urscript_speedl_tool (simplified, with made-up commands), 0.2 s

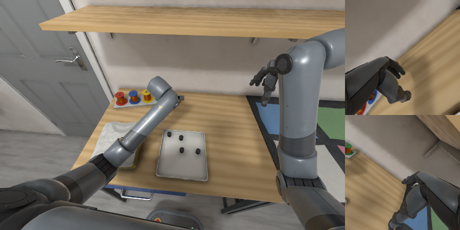R 325 308 384, 0 100 0, 15 0 99, 96, tips 17 -13 122, 29 106 123, 6 107 125, -18 107 121. L -17 495 502, 1 100 1, -16 1 -99, 47, tips 17 -16 124, 27 -81 125, 6 -80 124, -13 -40 66. Base. Head 9 49. Camera 1401, 0 75 66, 100 0 0

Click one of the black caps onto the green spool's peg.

right: speedl(in_tool([0.000, 0.000, 0.000, 0.00, 0.00, 0.00]), a=5)
right: rq_move(0)
right: set_thumb([0.000, 0.000, 0.000])
right: set_index([0.000, 0.000, 0.000])
right: set_middle([0.000, 0.000, 0.000])
right: set_ring([0.000, 0.000, 0.000])
left: speedl(in_tool([0.103, 0.166, 0.010, 0.00, 0.01, 0.12]), a=5)
left: rq_move(143)
left: set_thumb([0.000, 0.010, 0.000])
left: set_index([-0.002, 0.004, 0.000])
left: set_middle([0.000, -0.004, 0.005])
left: set_ring([0.000, -0.004, 0.006])
set_base([0.000, 0.000, 0.00])
set_head([0.00, 0.00])
